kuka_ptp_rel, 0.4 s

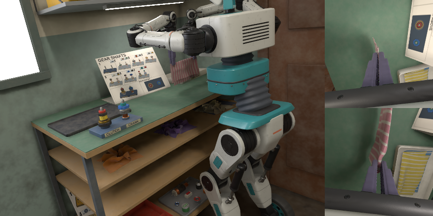R joints 121 26 -114 87 -68 80 132, 522 -136 181, 11 -3 -99, 97 22 11, 9. L joints 97 21 -79 92 -89 100 -6, 480 56 184, 12 -3 -99, 97 22 11, 3. Torso joints 325. Base. Camera -799 937 429, 81 -49 -31, -55 -83 -14

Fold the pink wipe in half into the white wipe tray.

R: PTP_REL {A1 -0.43, A2 1.23, A3 -0.75, A4 -1.97, A5 -3.73, A6 -2.34, A7 -2.39}
R: GRIP(5.2)
L: PTP_REL {A1 0.27, A2 -2.66, A3 -0.89, A4 -3.30, A5 -4.39, A6 -3.16, A7 -1.20}
L: GRIP(5.5)
